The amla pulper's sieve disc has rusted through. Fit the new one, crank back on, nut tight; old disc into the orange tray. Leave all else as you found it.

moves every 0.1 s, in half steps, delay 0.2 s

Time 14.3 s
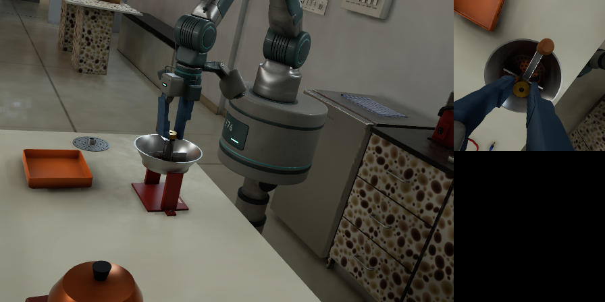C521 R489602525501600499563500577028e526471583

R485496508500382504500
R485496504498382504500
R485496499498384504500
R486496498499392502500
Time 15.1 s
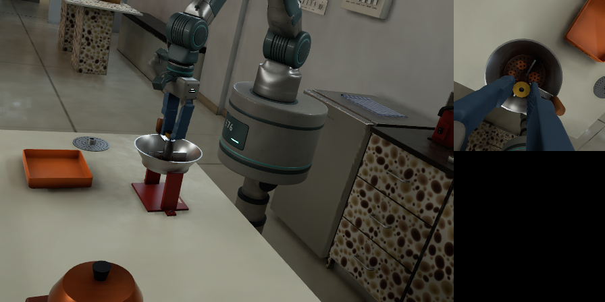C521 R484602525500600501435500576028e523473583

R499496502499502502510
R499496502499502502509
R498496504
R502498505498500499500
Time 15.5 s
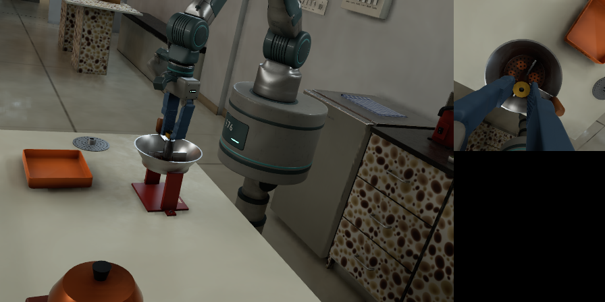C521 R484602525500600500435499576039e524472583

hold
hold
R501496503500508500500
R505498509500548500500
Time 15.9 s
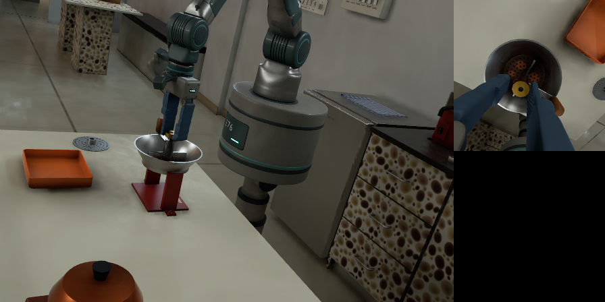C521 R484602525500600500435500576037e523472583

R509498513500592500500
R515496511500614500500
R517496506500618500500
R517498501501618498500
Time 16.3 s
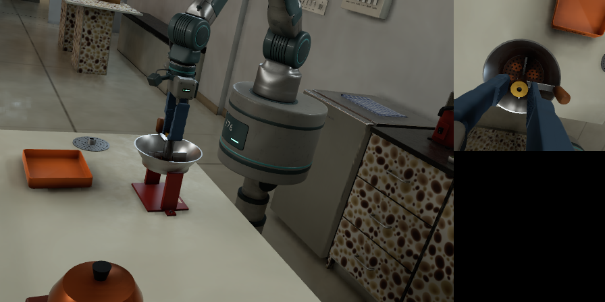C521 R485602527500600500485500599037e525471584

R517498497499618497500
R516498494498618499500
R515496492500618500500
R510496487501618498500
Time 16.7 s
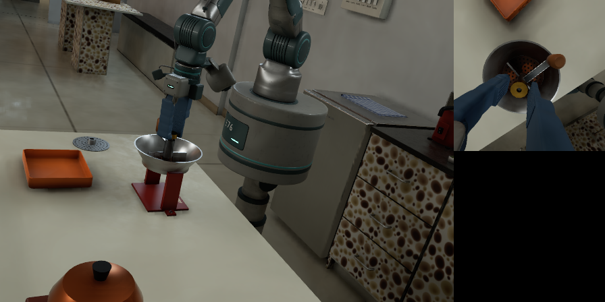C521 R489602526499600500567500575037e526471583

R507498486499616497500
R502498486498616499500
R501498485498618499500
R496496485498618499500
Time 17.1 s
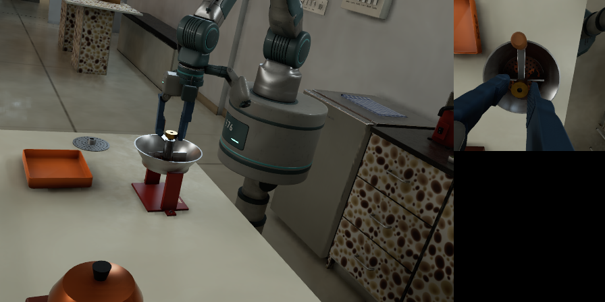C521 R490602522500600501599500486037e527472581

R493498488500618500500
R489496490500618500500
R486498491499616502500
R485498495499616502500
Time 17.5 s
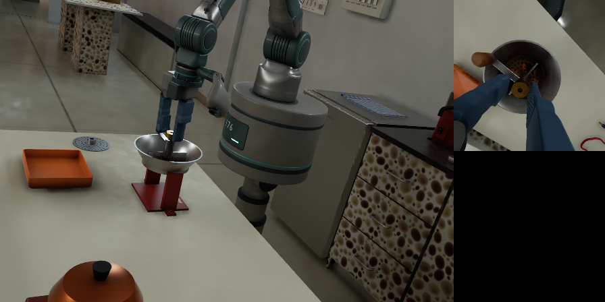C521 R488602519501600501553500415037e526474580

R485496499500618500500
R483496503498618499500
R483496508499616502500
R484498510499616502500
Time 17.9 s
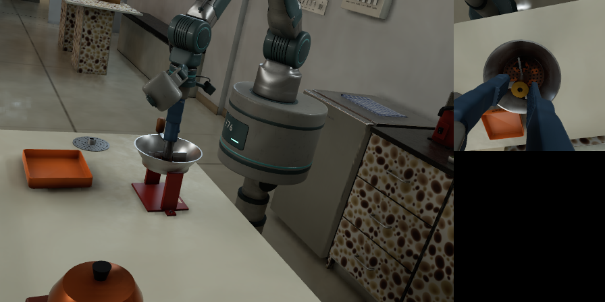C521 R485602518501600500479500402037e524475579

R487498514500618500500
R491498518500618500500
R496496518502608501500
R501496512502568501500
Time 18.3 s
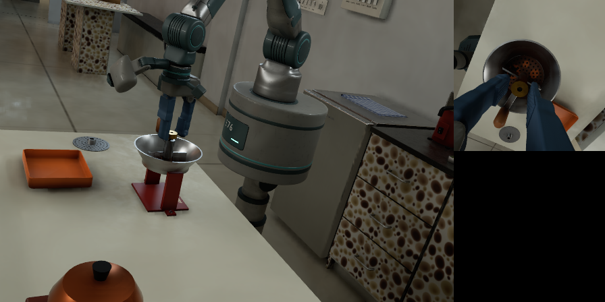C521 R482602520501600500412500453037e522475581

R502496505500526500500
hold
hold
R501498503500498500463
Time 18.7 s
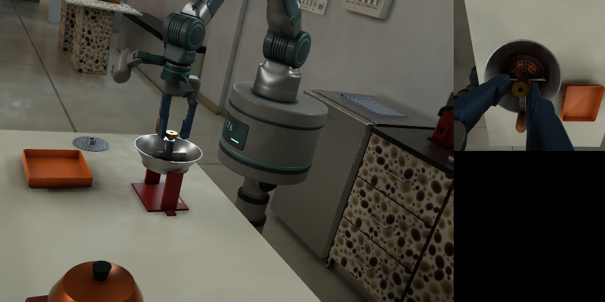C521 R482602522500600500402500482037e522474581

hold
hold
hold
hold
hold
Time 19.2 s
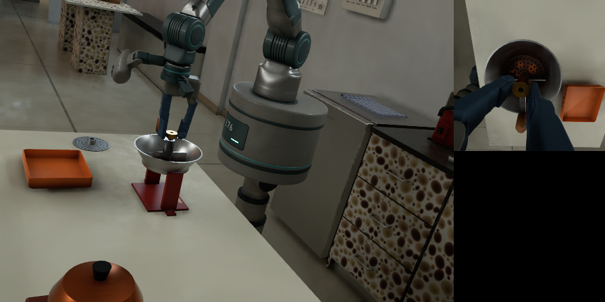C521 R483602522501600500402501482029e523474581

R499496502500492500500
R502496496500452500500
R505496494499408502500
R509496491499386502500
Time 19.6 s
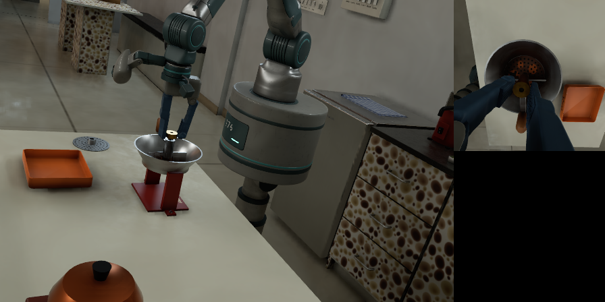C521 R483602521500600500403500476028e523475581

R512496493500382500500
R513496495498382499500
R516496499498382499500
R516496503500382500500
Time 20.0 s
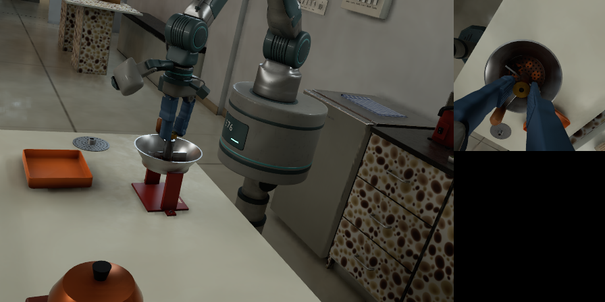C521 R484602519500600501453500412028e524475580

R515496505500384500500
R515496510500384500500
R514496513501382498500
R513496515501382498500
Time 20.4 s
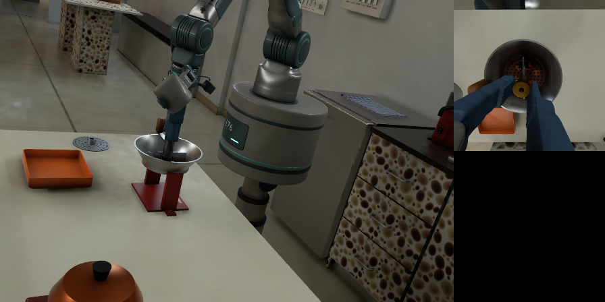C521 R487602519499600500537500407028e526474580

R509496518501384498500
R507496519503384499500
R503496521502384501500
R500496520502384501500
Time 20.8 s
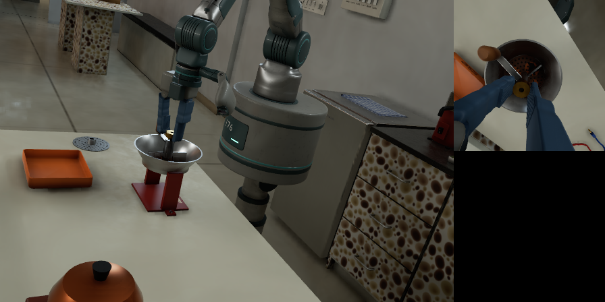C521 R490602521500600499598500479028e526472581

R497496521502384501500
R493496519502382501500
R490496517501382503500
R487496514501384503500
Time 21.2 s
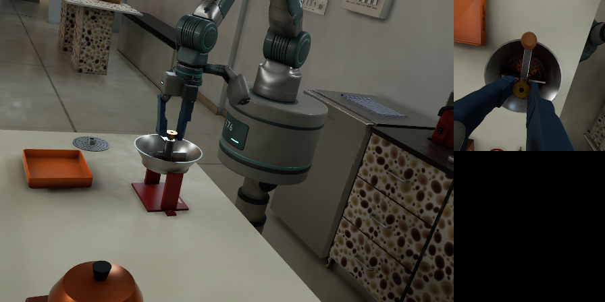C521 R489602524501600499585500553028e526471583

R486496511501384503500
R485496508500384504500
R485496504498384504500
R485496499498382504500
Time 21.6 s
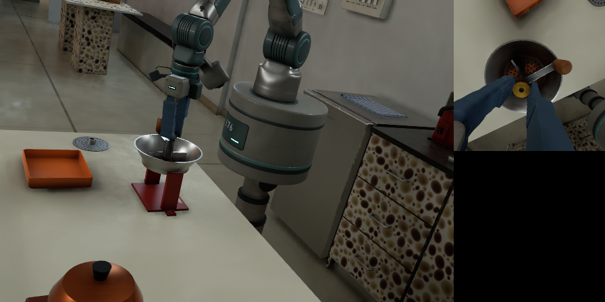C521 R487602526501600500514500599028e525471583

R487496498498390504500
R492496498499432502500
R497496501499476502500
hold
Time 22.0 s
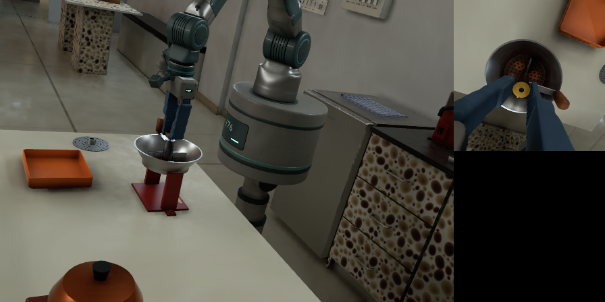C521 R484602525501600501436500577028e523472583

hold
R501496503497500501510
R500496504497500501509
R500496504500500500500
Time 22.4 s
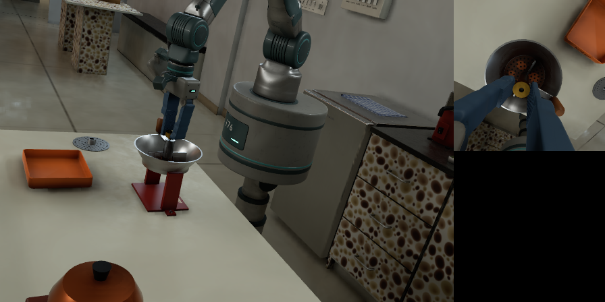C521 R484602525500600500435500576028e524472583

hold
hold
hold
R504496506500526500500
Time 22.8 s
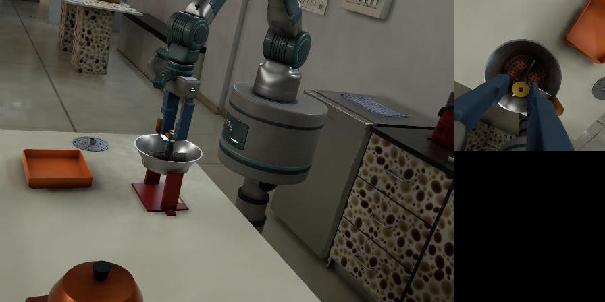C521 R484602525500600500435500576037e524472583

R506496512500572500500
R511498514500606500500
R515498510500618500500
R519498502500618500500
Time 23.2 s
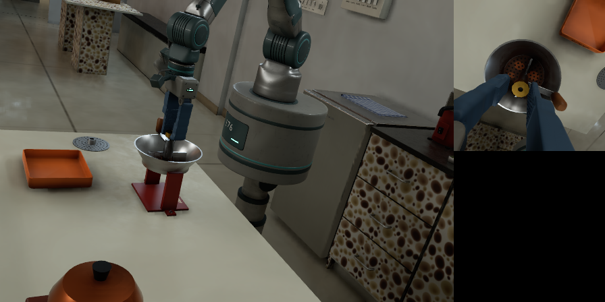C521 R485602526500600500464500593037e524471584

R519498498500618500500
R518496495498618499500
R514496493498618499500
R511496490499616497500
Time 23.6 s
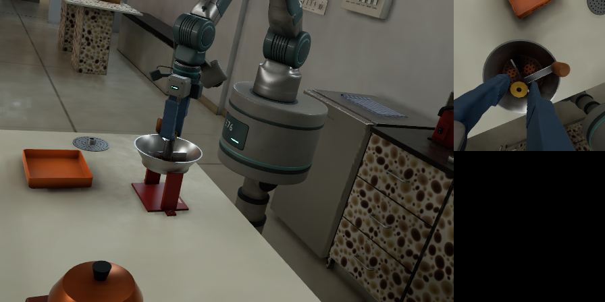C521 R488602526499600501549500587037e526471583

R509498486499616497500
R505498485500618500500
R502498486500618500500
R498498486498618499500
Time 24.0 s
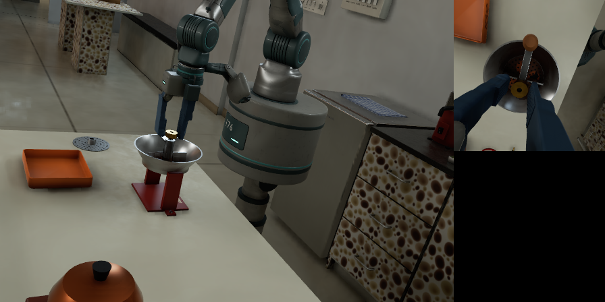C521 R490602523500600500598500519037e527472582

R493496486498618499500
R490496489498616499500
R489496490499616502500
R486498496500618500500
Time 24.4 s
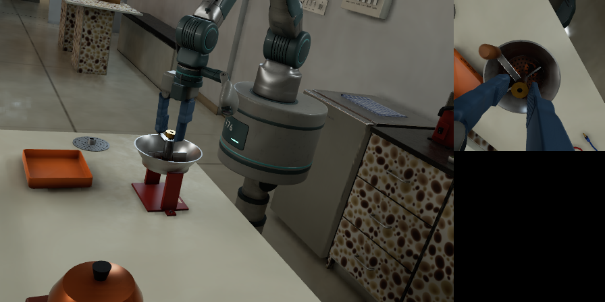C521 R489602519500600501577500437037e526473580

R484498497500618500500
R482498500499618502500
R484496506499616502500
R485496508499616502500
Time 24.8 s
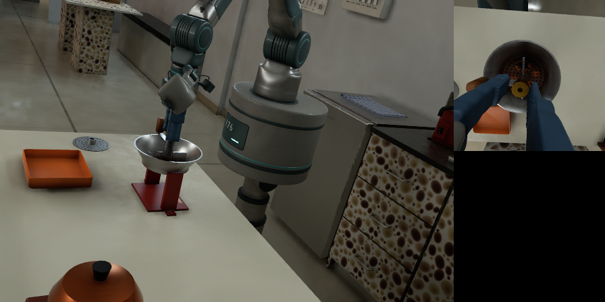C521 R486602518501600501501501400037e524475579

R486496511500618500500
R489498515500618500500
R493498519500616500500
R499496517500590500500
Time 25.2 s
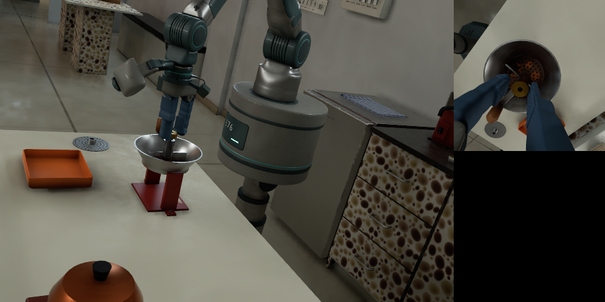C521 R483602520501600500417501444037e523475580

R502496510502544501500
R501498503502512501500
hold
hold
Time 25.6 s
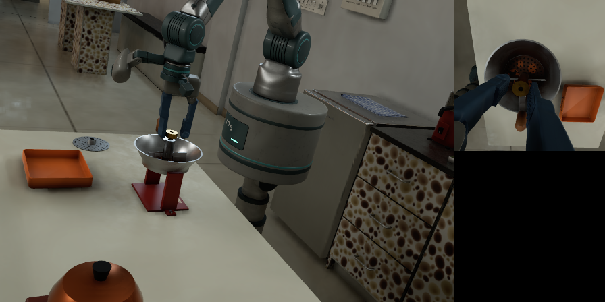C521 R482602522500600500402500482037e523474581

R500496504499498502463
hold
hold
hold
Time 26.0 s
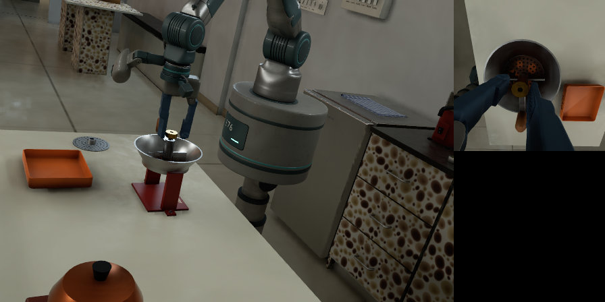C521 R482602522500600500402500482035e523474581

hold
hold
R501496498500474500500
R503496493500428500500
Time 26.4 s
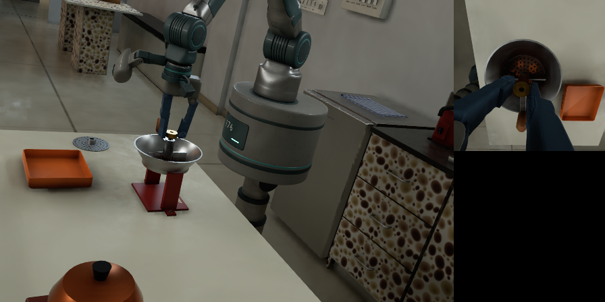C521 R483602522500600500402500482028e523474581

R507496490500394500500
R511496492498384499500
R514496493498382499500
R515496496500382500500
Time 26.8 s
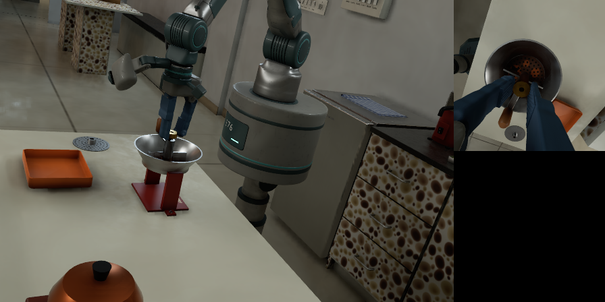C521 R484602520499600500435500424028e524475580

R518496500501384498500
R518496504501384498500
R516496508501382498500
R516496512501382498500
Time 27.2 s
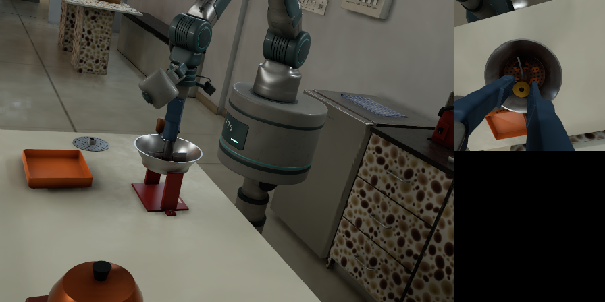C521 R487602519499600500527500404028e525474580

R515496516501384498500
R512496517503384499500
R508496520502384501500
R506496520502384501500
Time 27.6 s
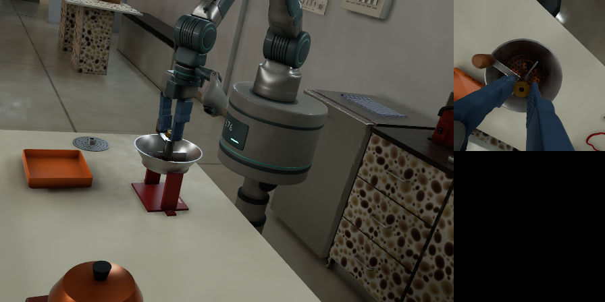C521 R489602520500600500586500449028e526473581

R502496523502384501500
R499496521502382501500
R494496522502382501500
R491496520501384503500
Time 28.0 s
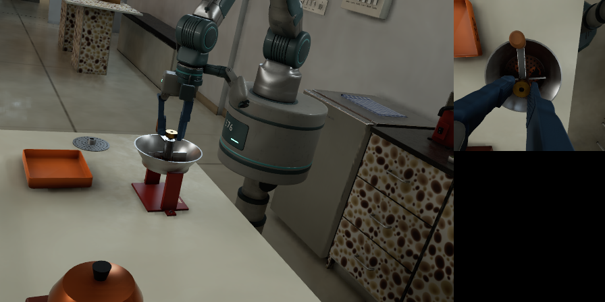C521 R490602523501600499594500533028e526471582

R488496516501384503500
R485496513501384503500
R484496510500384504500
R484496506500384504500
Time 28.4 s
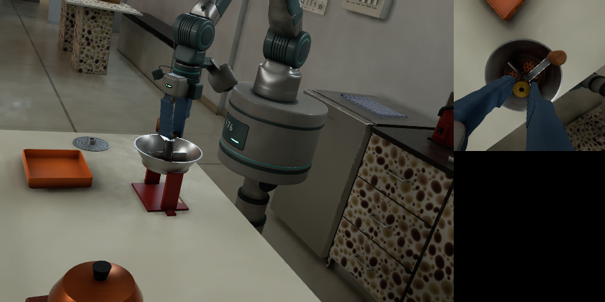C521 R488602525502600500535500594028e525471583

R484496501498384504500
R486496498498384504500
R488496497498408504500
R494496499496454503500
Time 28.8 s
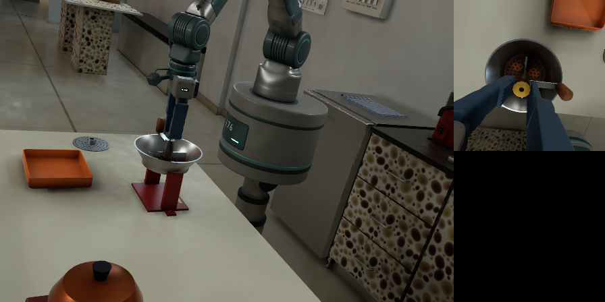C521 R485602525501600501451500587028e524472583

hold
hold
hold
R499496502500502500510
